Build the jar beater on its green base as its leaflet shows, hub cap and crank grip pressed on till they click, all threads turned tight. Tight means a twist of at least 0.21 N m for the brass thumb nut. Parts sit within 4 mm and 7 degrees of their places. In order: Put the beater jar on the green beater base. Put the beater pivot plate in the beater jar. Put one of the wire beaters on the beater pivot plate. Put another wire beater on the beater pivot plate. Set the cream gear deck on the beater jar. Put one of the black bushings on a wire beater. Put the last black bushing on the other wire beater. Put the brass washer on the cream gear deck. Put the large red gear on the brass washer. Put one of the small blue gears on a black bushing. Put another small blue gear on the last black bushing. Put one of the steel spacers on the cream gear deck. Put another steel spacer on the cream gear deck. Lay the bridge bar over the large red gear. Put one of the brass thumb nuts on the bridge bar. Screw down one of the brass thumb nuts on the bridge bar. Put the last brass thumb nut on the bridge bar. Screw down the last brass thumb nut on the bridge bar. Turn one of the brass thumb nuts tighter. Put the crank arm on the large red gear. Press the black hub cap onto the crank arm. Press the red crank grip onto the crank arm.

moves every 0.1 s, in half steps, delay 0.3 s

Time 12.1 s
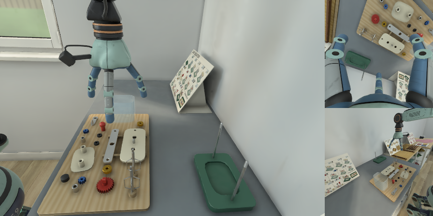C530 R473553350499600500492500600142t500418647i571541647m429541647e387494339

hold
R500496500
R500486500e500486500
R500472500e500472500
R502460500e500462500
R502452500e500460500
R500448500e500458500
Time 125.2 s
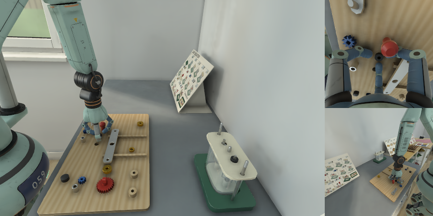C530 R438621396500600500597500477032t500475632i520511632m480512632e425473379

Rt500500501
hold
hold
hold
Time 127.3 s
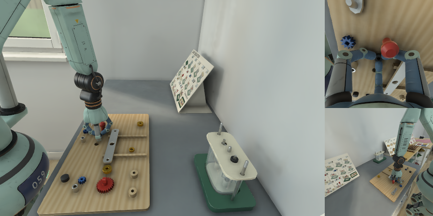C530 R438621396500600500597500477015t500484631i513507632m486508631e425474379

R507482497500496500500
R513458494500492500500
R535446488500484500500
R561450479500476500500
R581454473500472502500
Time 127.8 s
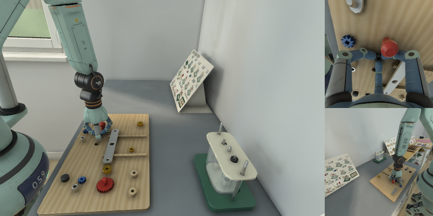C530 R439620396500600500598500478015t500484631i513507632m486508632e424473378

R589460470498470500500
R594464469498468500500
R594466467498468500500
R596468468498468498500
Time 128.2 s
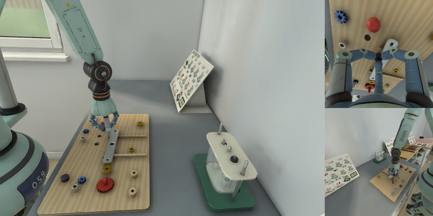C530 R451609392499600501600501494015t500484631i513507632m486508632e421467368

R594470467498468498500
R594470467498468500500
R596470468498468500500
R594470469500468498500
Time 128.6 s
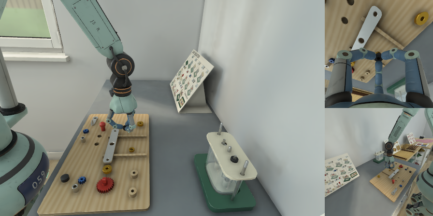C530 R472601384499600501598501518015t500484631i513507632m486508632e425468362

R594468467500468498500
R594470467498470498500
R596470468498470500500
R595470469498468500500
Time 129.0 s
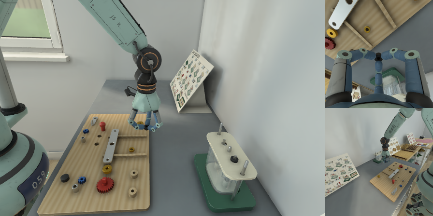C530 R492594377499600501591501542015t500484631i513507632m486508632e432472358

R594470469500470498500
R594468467500470498500
R594470467498468498500
R594472469498468498500
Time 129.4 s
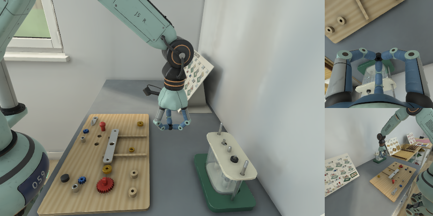C530 R513588370499600500579501562015t500484631i513507632m486508632e441478355

R595472469500470498500
R591478471500472498500
R583484473498474498500
R559498479498480498500
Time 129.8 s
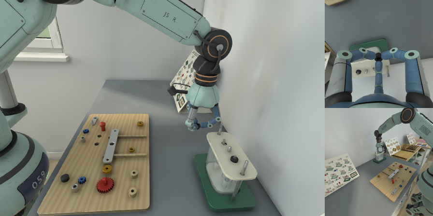C530 R534581362499600500561501579015t500484631i513507632m486508632e453490353

R534514490500488498500
R517516497
hold
hold
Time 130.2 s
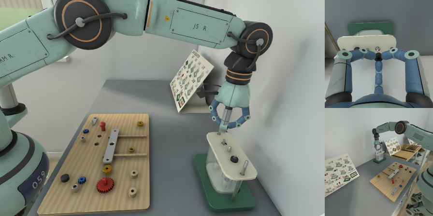C530 R551578356499600500545500589015t500484631i513507632m486508632e465509350

hold
R500500500
hold
hold
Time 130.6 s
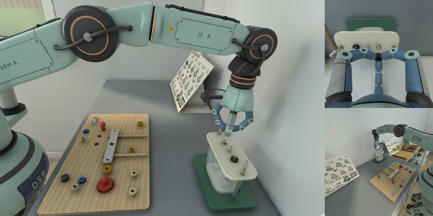C530 R553580356500600500543500590015t500484631i513507632m486508632e466513350

hold
R500504500
R498508500
R498512500t500509494i486493489m514491489
R498510500
R498510500
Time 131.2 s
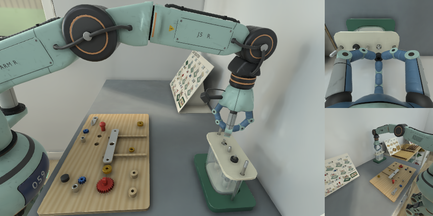C530 R553580356500600500543500590015t500484631i513507632m486508632e466513350

R500508500
R500510500
R498510500
R498508500
